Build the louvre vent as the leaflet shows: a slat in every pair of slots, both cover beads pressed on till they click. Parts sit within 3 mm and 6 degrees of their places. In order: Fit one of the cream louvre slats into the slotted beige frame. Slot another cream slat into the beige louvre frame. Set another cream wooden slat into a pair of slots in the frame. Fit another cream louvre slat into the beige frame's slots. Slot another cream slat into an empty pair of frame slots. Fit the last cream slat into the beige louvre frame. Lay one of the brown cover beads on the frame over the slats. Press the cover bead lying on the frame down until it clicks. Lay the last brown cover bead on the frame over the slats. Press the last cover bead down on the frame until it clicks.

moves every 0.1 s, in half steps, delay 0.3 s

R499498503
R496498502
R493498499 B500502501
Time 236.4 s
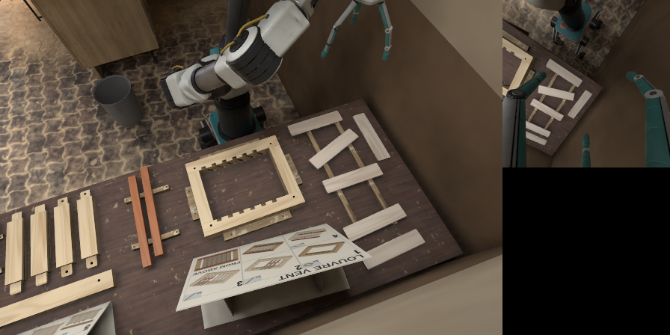C563 R564659427500600500592500539175t500404700i583548700m417548700e493622381

R487498493 B500505502
R484498491500502500500 B500508503
R480500488 B501510504
R474500487 B501511505
R470500482500504500500 B501512506
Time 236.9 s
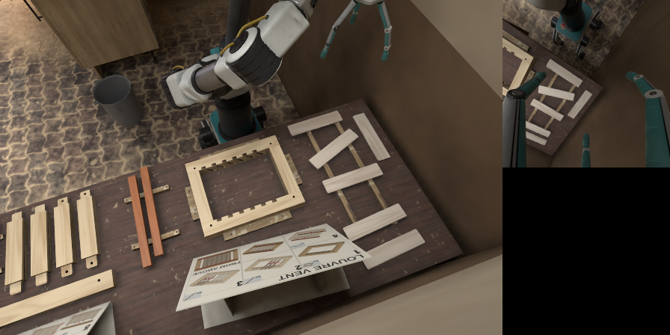C563 R563659426500600500592500539175t500404700i583548700m417548700e494622380

R463498479 B500514507
R460498477500504500500 B501515507
R460498477 B501516507
R457500476499504503500 B501517508
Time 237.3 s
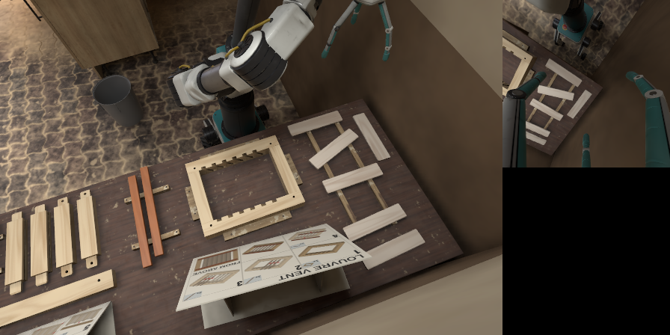C563 R564659427500600500592500539175t500404700i583548700m417548700e496622377

R457498476e465498462 B500517508
R458498478498504501500 B501517507
R458498478500504500500 B501516507
R460498477500504500500 B501515507
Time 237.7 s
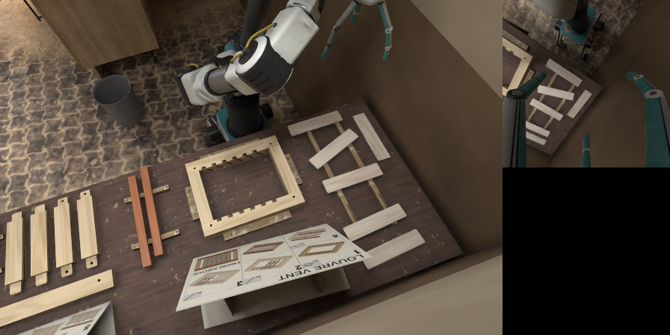C563 R564659426500600500592500539175t500404700i583548700m417548700e499622373

R463500479 B500513506
R466498484500502500500 B500512505
R472498486500502500500 B500510505
R477498488 B501508504
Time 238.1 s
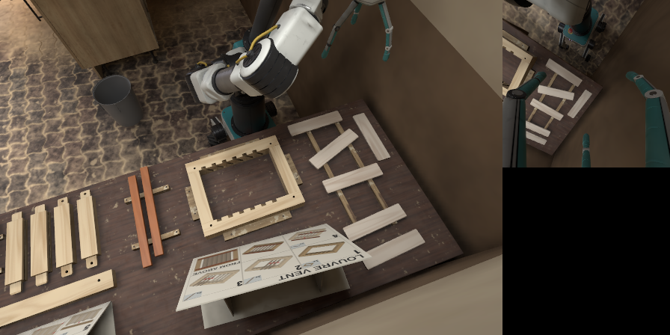C563 R564659426500600500592500539175t500404700i583548700m417548700e501622371

R484498491 B501505503
R488498495500502500500 B500503501
hold
hold
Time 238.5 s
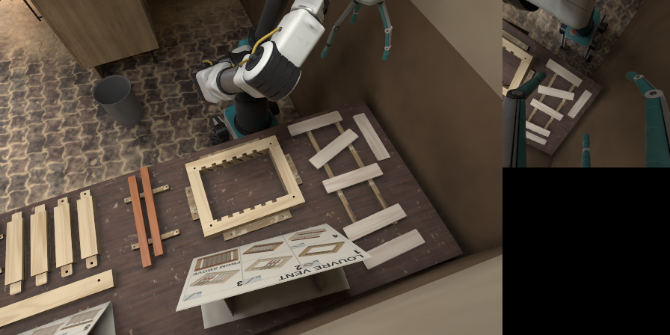C563 R564659426500600500592500539175t500404700i583548700m417548700e502622369

hold
hold
hold
hold
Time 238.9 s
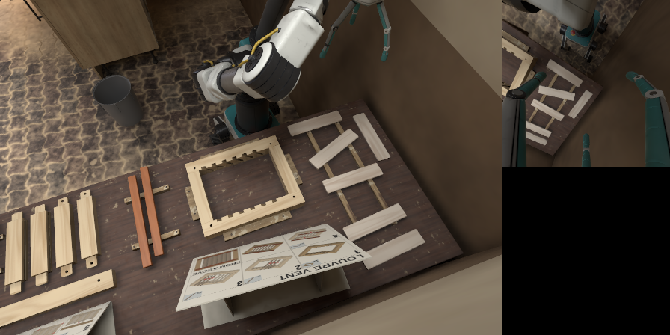C563 R563659426501600500592499539175t500404700i583548700m417548700e502622368

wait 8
R505508484t500501500i499499500m501499500
R507518459t500507500i494497500m506497500
R514536422499500503500t500512500i490494500m510494500
R518548392497500504500t500511500i490495500m510495500e469532444
R522558374497500504500t500511500i491495500m509495500e465534441
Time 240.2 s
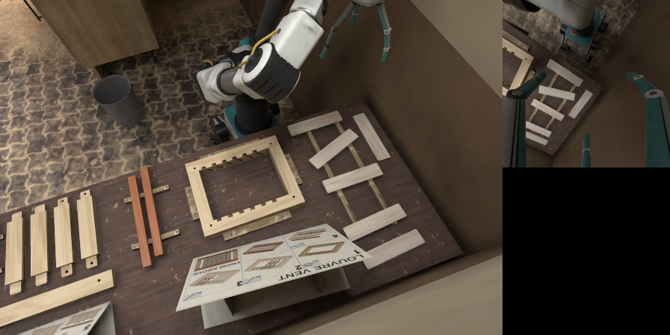C563 R563660425501600500592499539175t500405700i582547700m418547700e502622368

R521560365497500504500t500511500i490495500m509495500e454526445
R523562364497500504500t500511500i491494500m509494500e460530449
R524562361496500505500t500511500i491494500m509494500e462522459
R523562364496500505500t500511500i491494500m509494500e466524464
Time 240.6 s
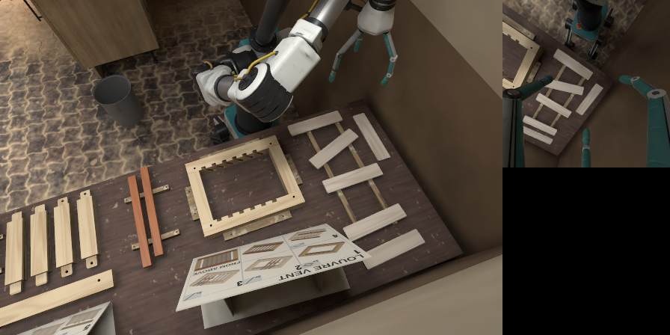C563 R566668407499600500592501539147t500420700i569540700m431540700e498627359

R522560362496500505500t500511500i490495500m510495500e478532464
R524562361t500511500i490495500m510495500e494556455
R524562361497500504500t500511500i490495500m510495500e504568454
R523562364496500505500t500511500i490494500m510494500
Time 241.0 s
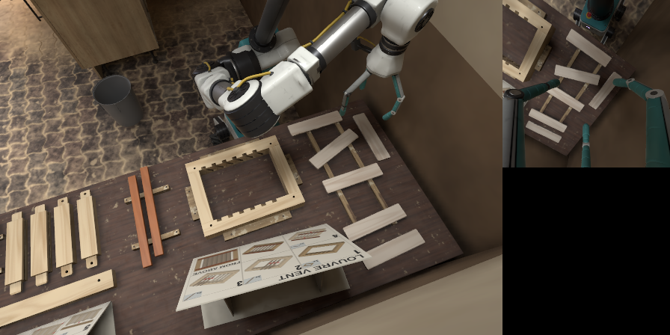C563 R569679383496600499592505539119t500435700i557533700m442533700e492631352

R522562362t500512500i490494500m510494500
R525562363495500503500t500512495i490494498m510494499
R523560364495500503500t500512484i490494488m510494488e517552481
R523562364496500505500t500505491i492495487m509495484e524548489
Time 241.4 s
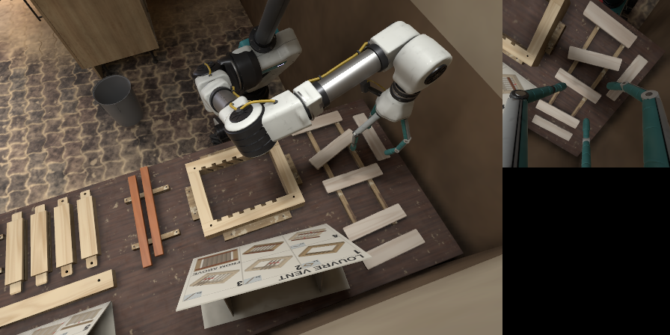C563 R573690359493600498592507539090t500450700i545526700m455526700e491641345

R522562362496500505500t500503490i496497487m504498487e534546495
R522562362t500503499i497498500m502499501e540550498
R524562361495498503500t500509495i492496499m507496501e552548508
R525562363495498503500t500500498i500501498m500500498e568548520
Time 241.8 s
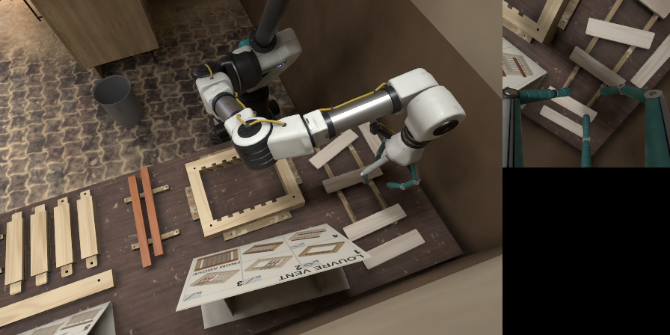C563 R576700335490599497592510538061t500462688i532518688m469518686e493649342

R523560368495500503500e586548532
R520552391495500503500t500495500i505503498e584546540
R514542417e584538545
R512530439e589534558
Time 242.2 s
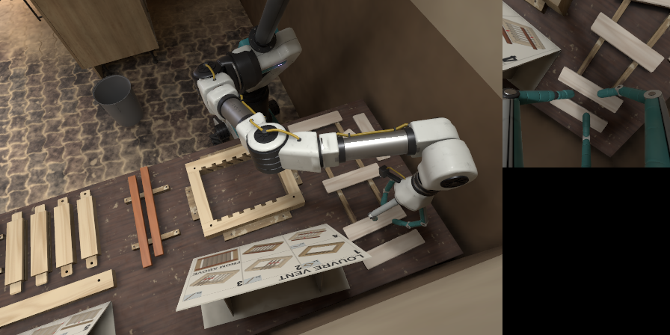C563 R580711311488599496591513539053t500467683i528516685m472516685e501657343

R507526455496500500500e597536572
R504526470496500500500e588536572
R499522487e565530556
Re536520533
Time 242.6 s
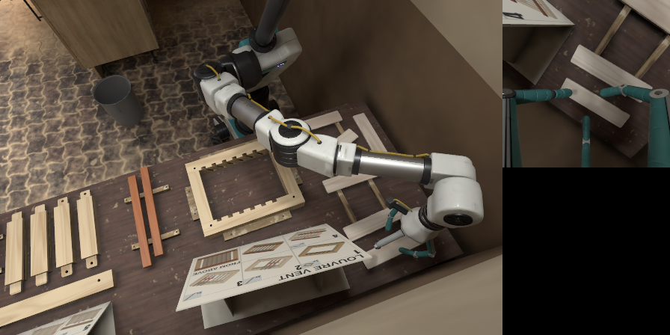C563 R582718296487599496591514539060t500464683i531518684m468518683e515663350

hold
hold
hold
hold
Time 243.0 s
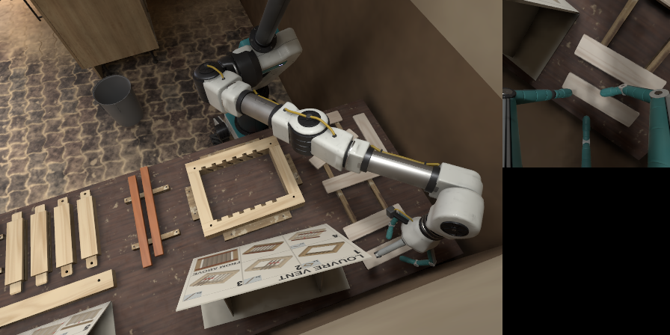C563 R583722292487599494591515538060t500464683i531518684m468518683e527667360

R495500507
hold
hold
hold
hold
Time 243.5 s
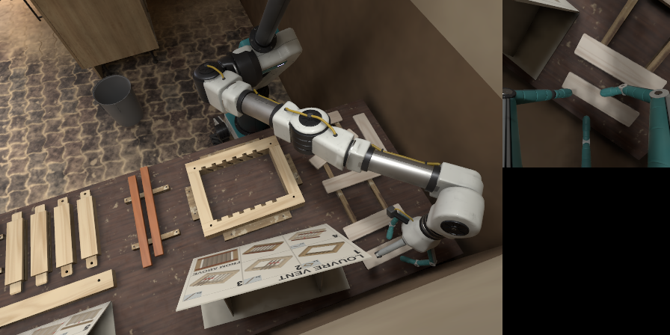C563 R583722292486599494591515539060t500464683i531518684m468518683e527668361

hold
R494498510
R492496511
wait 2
R494498510
Re489504483
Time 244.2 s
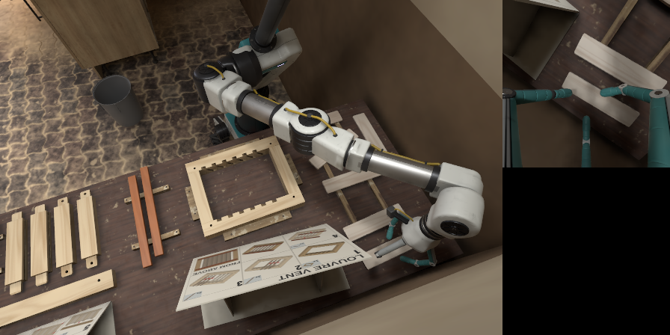C563 R583722292486599494591515539060t500464683i531518684m468518683e528668361

hold
hold
R494512506e466508455
R496526509e447512433
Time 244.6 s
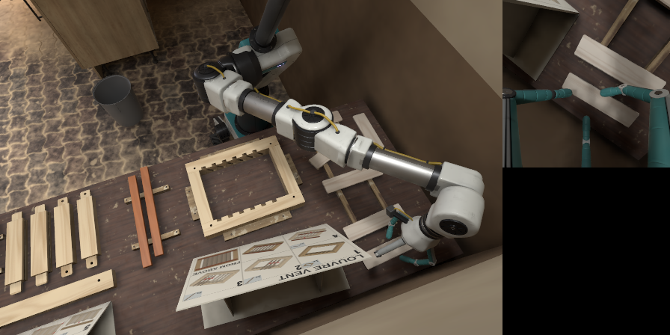C563 R583722292486599494591515538060t500464683i531518684m468518683e530668363

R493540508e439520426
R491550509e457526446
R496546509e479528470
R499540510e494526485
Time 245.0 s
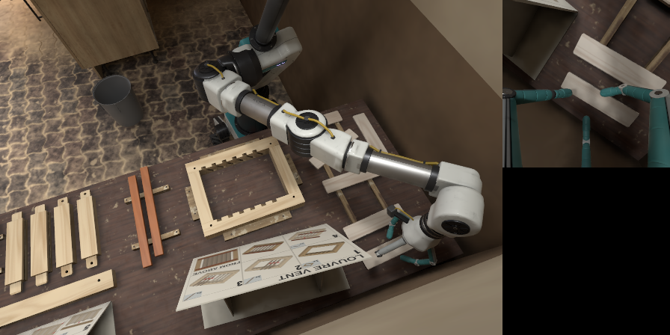C563 R584723292486599494591515538060t500464683i531518684m468518683e524668357

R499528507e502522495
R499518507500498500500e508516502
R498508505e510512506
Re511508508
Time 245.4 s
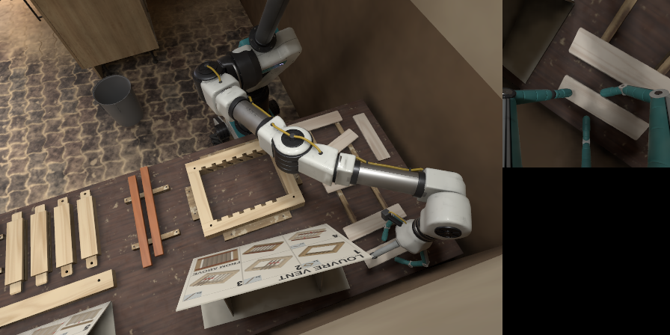C563 R583731293486599494591515538060t500464683i531518684m468518683e516671348

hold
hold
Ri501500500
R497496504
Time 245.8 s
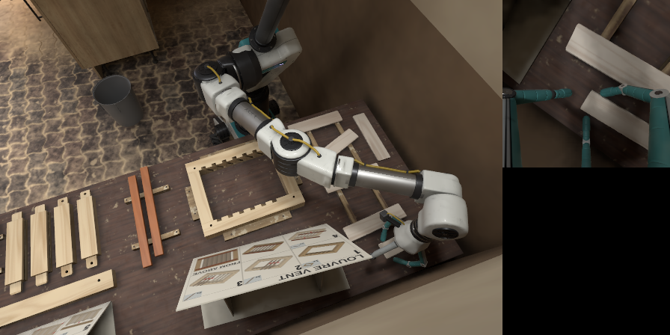C563 R583733293486599494591515539060t500464683i531518683m468518683e515672348

R497486504
R497470506
R497448506
R497440506500500500500
R497444506
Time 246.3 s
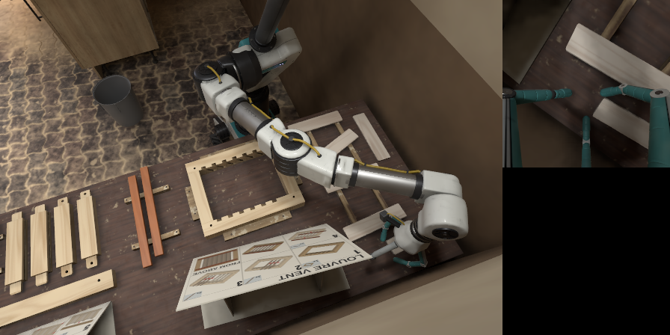C563 R583733293486599494591515539060t500464683i531518683m469518683e515672348

R497462506
R497478506
R495490507e518502515
Re505504504
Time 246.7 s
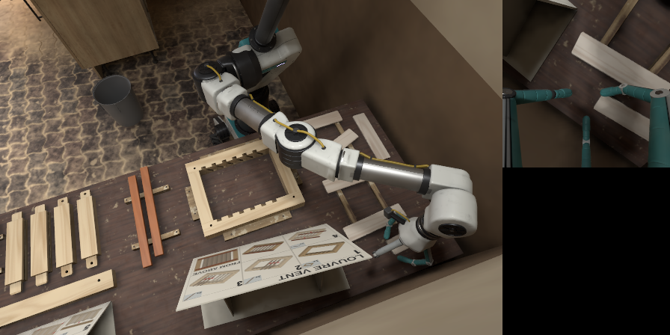C563 R583725293486599494591515539060t500464683i532518683m469518683e519668352

hold
hold
hold
hold
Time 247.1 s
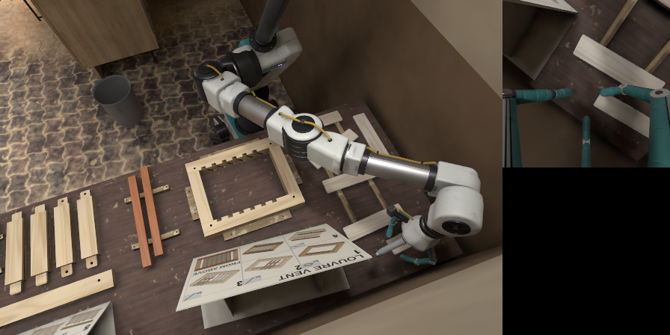C563 R583722293486599494591515539060t500464683i532518683m469518683e523667356

hold
hold
hold
R493500508
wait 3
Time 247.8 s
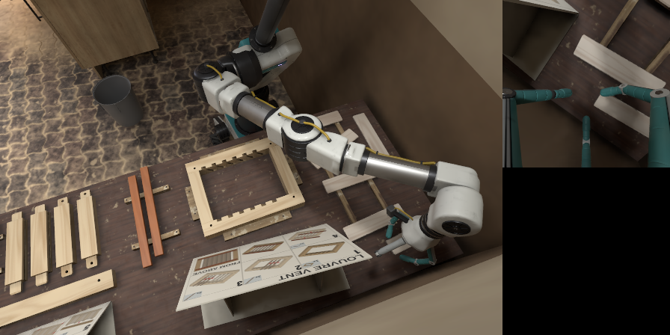C563 R583722293486599494591515539060t500464683i532518683m469518683e522667355

hold
R489496522500504500500
R480492538500508500500
R469488560500512500500
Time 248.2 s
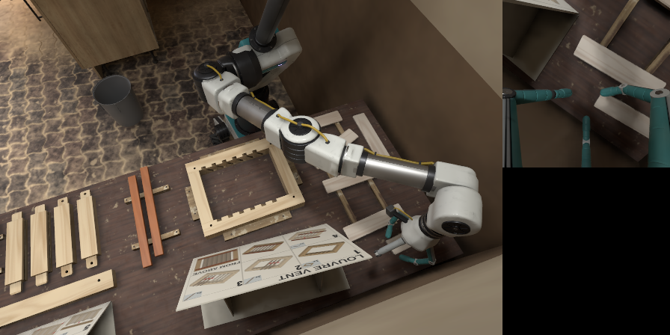C563 R583722293486599494591515539060t500464683i532518683m469518683e521667354

R459486580499518498500e398474435
R461492583500518500500e415460458
R469500563e443460479
R484506536503508501500e477480495
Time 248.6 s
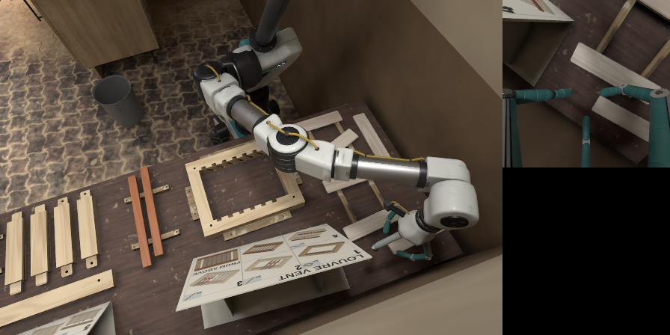C563 R581721297486599494592516536060t500464683i532518683m469518683e511666346

R495506516
hold
hold
hold
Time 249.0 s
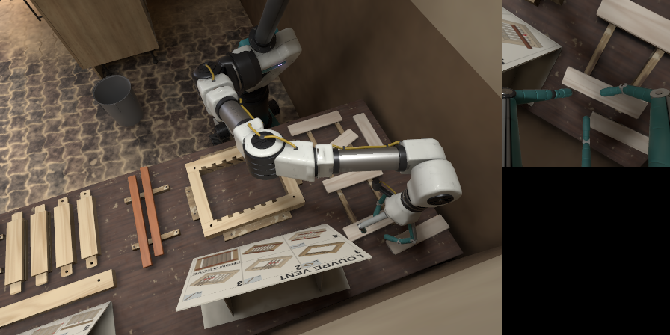C563 R575721308485599494595516528060t500464683i532518683m469518683e498660340

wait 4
R501498502
R504498500
R505498497
hold
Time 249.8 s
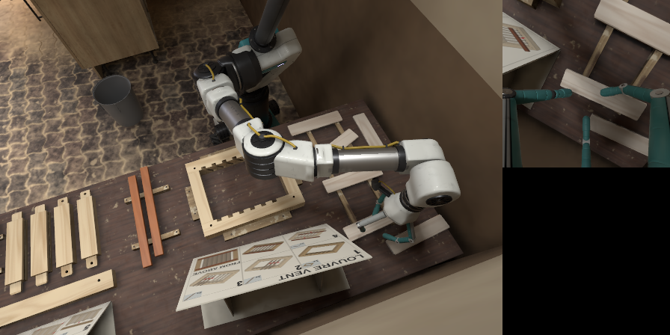C563 R575721309485599496595515527060t500464683i532518683m469518683e498659340

hold
hold
R497496524
R493494550500502500500
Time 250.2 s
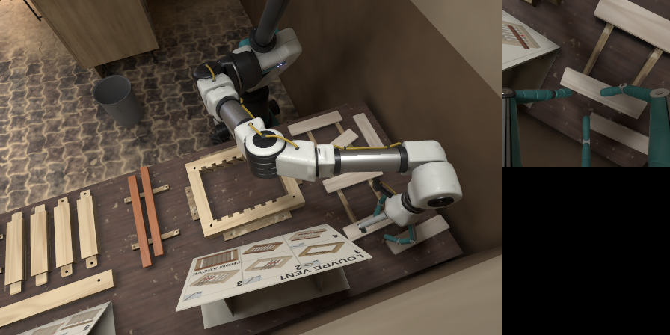C563 R576722308485599496595515527060t500464683i532518683m469518683e499659340

R485490588
R479488619500504500500e461482487
R476488643500504500500e466476492
R476490650500506500500e471472498
R477494641503506501500
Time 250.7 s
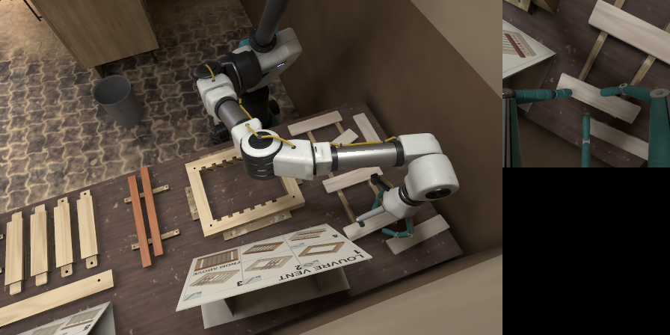C563 R575721314485599496595515527060t500464683i532518683m469518683e496658339

R480500621
R486506583503504501500
R492510548
R498506522
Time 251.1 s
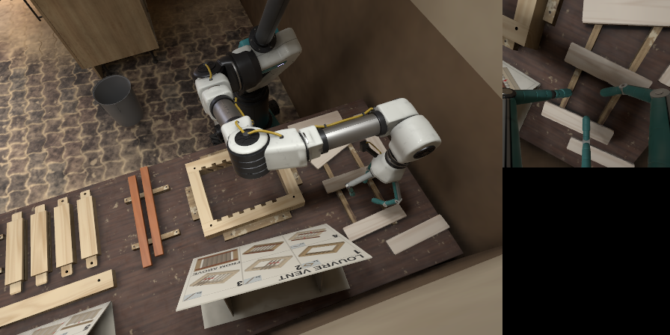C563 R571720338486599495596515524060t500464683i532518683m469518683e489653338

hold
hold
hold
hold
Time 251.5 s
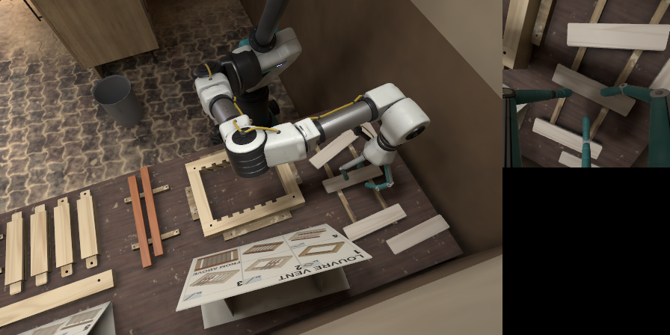C563 R569721348485599496596515522060t500464683i532518683m469518683e489653338

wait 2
Rt500497502i502501502m498501502
Rt500483510i514508510m486508510
Rt500462516i532519516m468519516
Rt500450513i543525513m457525513
Rt500466506i529517506m471517506
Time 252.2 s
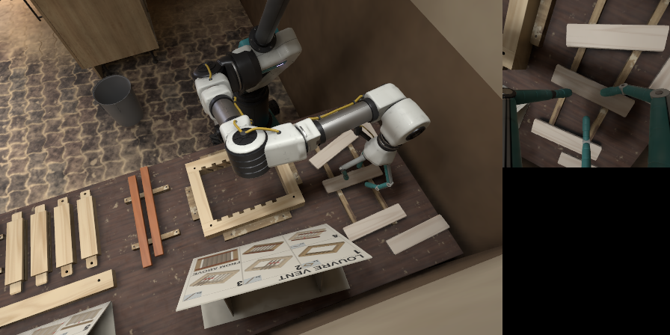C563 R569721349485599496596515522061t500463684i532518684m468519684e489653338

Rt500479500i519511500m481511500
hold
hold
hold
